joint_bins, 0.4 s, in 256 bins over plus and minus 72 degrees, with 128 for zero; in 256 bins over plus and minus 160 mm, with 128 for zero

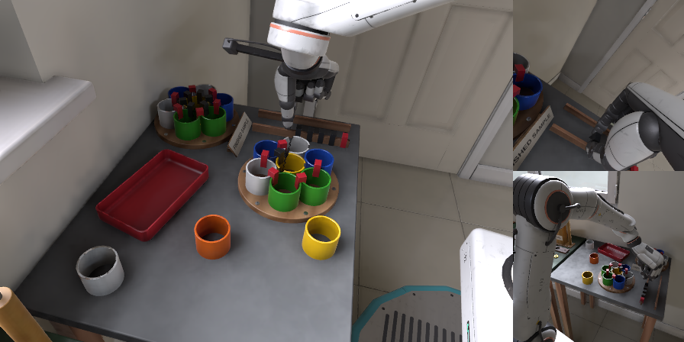R joints 4 14 107 -67 73 84, 591 -177 55, 0 -6 -100, 10 -99 6, 0, tips 23 51 176, 24 81 178, 10 64 89, -15 61 80, -31 59 73. Torso joints 309. Base. Camera 432 476 493, 25 -70 -67, -93 -37 5

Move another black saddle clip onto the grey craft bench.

128 131 131 127 123 134 0 128 128 128 128 128 128 128 128 128 128 128 128 128 128 128 128 128 128 128
